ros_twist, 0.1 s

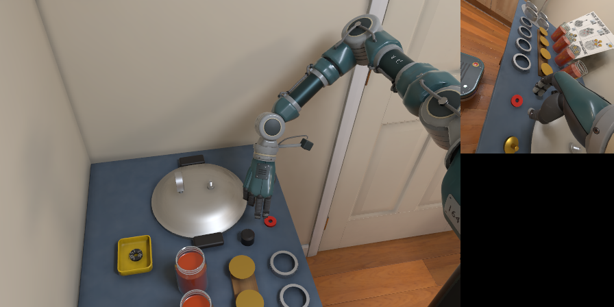R 373 -317 69, 2 0 -100, 37 93 1, 38, tips 15 20 124, 24 73 126, 6 74 126, -10 40 66, -22 39 59. Base. Camera 584 342 944, -13 -70 -70, -98 18 0

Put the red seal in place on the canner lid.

twist: {linear: {x: -0.018, y: 0.001, z: 0.001}, angular: {x: 0.00, y: 0.00, z: 0.00}}
gripper: {position: 0.038}
thumb: {thumb_x: 0.000, thumb_y: 0.000, thumb_z: 0.000}
index: {index_x: 0.000, index_y: 0.000, index_z: 0.000}
middle: {middle_x: 0.000, middle_y: 0.000, middle_z: 0.000}
ring: {ring_x: 0.000, ring_y: 0.000, ring_z: 0.000}
little: {little_x: 0.000, little_y: 0.000, little_z: 0.000}
cmd_vel: {linear: {x: 0.000, y: 0.000}, angular: {z: 0.00}}
